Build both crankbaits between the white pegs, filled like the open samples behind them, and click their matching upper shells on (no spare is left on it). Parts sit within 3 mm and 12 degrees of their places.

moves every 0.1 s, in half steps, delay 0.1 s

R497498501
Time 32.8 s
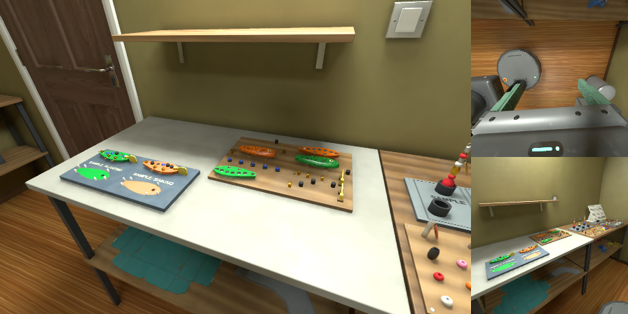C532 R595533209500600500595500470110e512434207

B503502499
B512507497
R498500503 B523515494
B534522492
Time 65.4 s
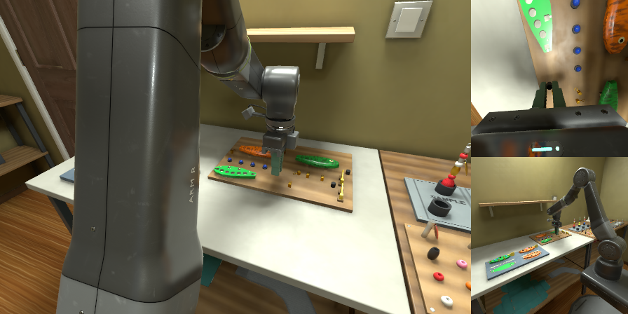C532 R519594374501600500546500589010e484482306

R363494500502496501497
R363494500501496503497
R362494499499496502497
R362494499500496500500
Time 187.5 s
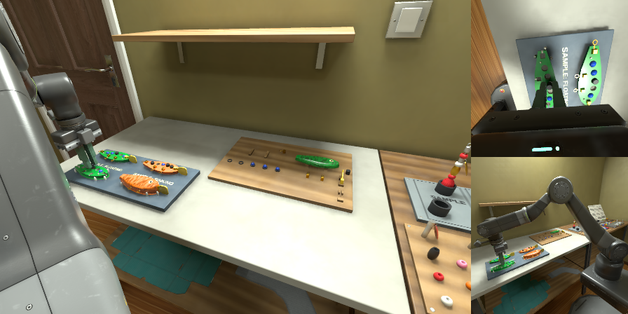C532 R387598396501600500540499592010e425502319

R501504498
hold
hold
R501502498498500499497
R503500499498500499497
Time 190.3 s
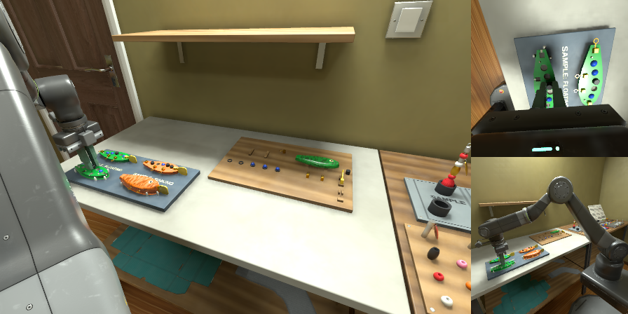C532 R388599396500600501540499592010e425502319

R501500498500500500497
R501504498500500500506
hold
hold
hold
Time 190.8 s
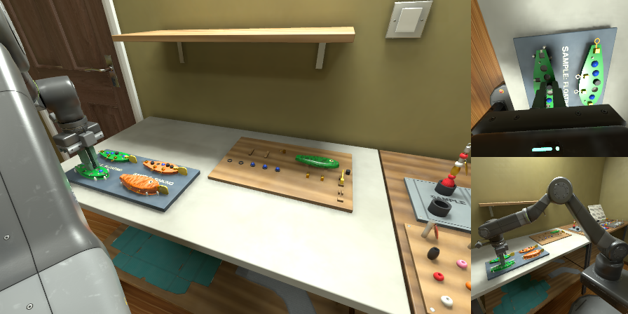C532 R388600396501600500540499592012e425503320

hold
hold
R501490498
R504480498500500500507
R524472499
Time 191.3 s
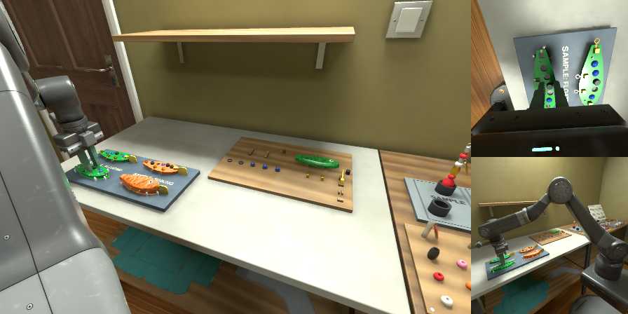C532 R388598396501600500540499592023e425502319

R552470499
R584478500
R610486500
R627494501
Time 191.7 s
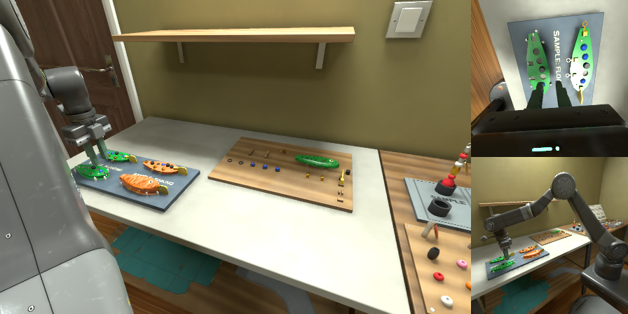C532 R401594396501600500540499592023e435496317

R631498501
R631500501500500500500
R631498501
R631500501
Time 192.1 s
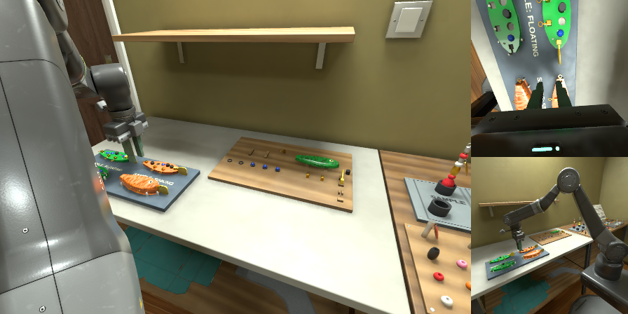C532 R430593397500600500540500592023e448490317

R631500501
R631500501
R631498501
R631498501
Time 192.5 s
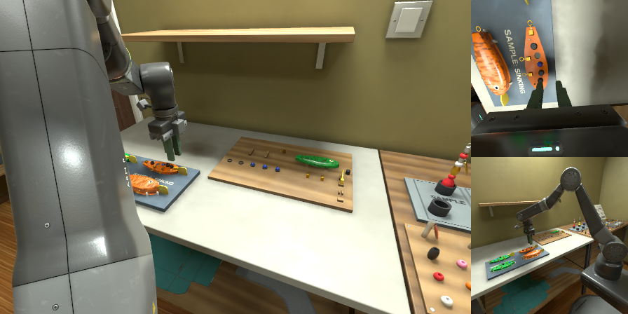C532 R459594398500600500540500592023e461488318

R631500501
R631500501
R629500500
R622504500
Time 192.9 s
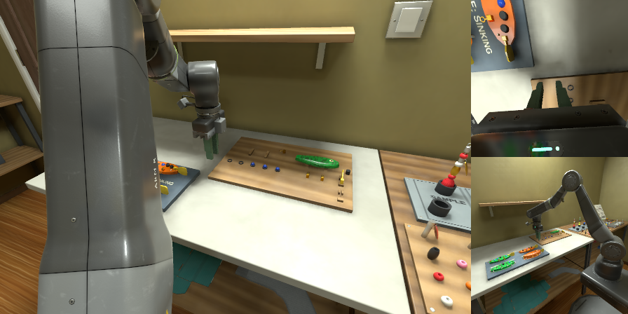C532 R488594399500600500540500592023e473489320

R610510500
R583514499
R552516499
R526514500
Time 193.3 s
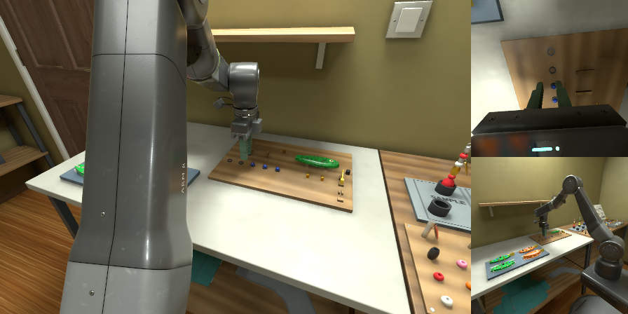C532 R509597399500600500540500592023e482492323

R510510499
hold
hold
hold
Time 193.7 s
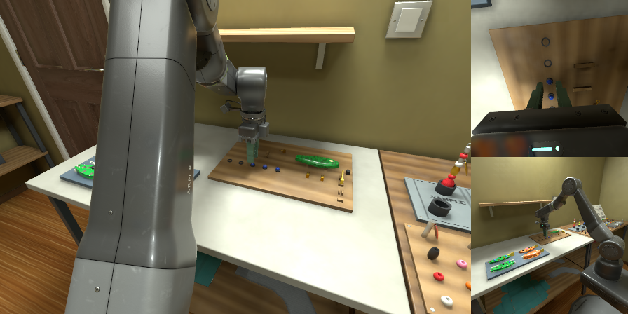C532 R512599399500600500540500592023e483493324

hold
hold
R498498499
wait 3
R501508498
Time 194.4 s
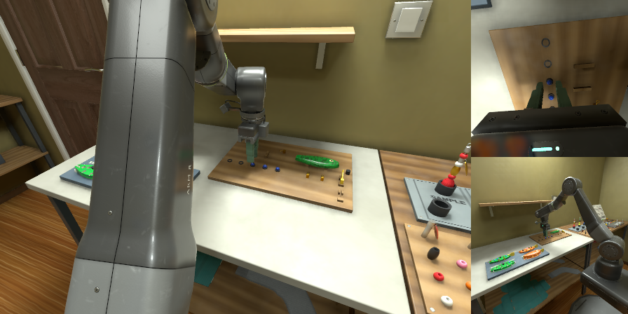C532 R512599399500600500540500592023e483493324

R501516498
R501518498
R501516498
R501512498
